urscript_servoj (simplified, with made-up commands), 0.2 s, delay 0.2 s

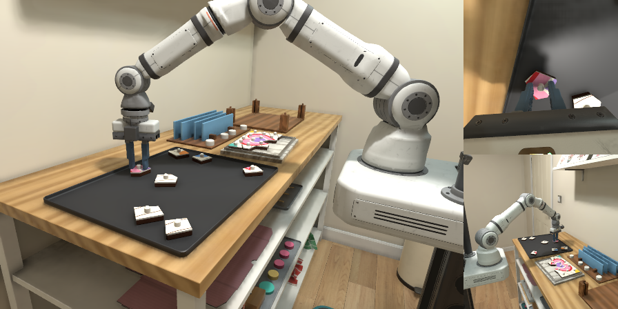R joints -24 54 71 0 55 90, 672 272 911, 0 0 -100, -92 -40 0, 26. Torso joints 538. Base. Camera 107 847 1200, 42 -85 -31, -89 -45 4
servoj([-0.4172, 0.9368, 1.2417, 0.0056, 0.9653, 1.5710])
rq_move(194)
set_torso([0.538])
set_base([0.000, 0.000, 0.0000])

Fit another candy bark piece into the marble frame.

rq_move(255)
set_base([0.000, 0.000, 0.0004])
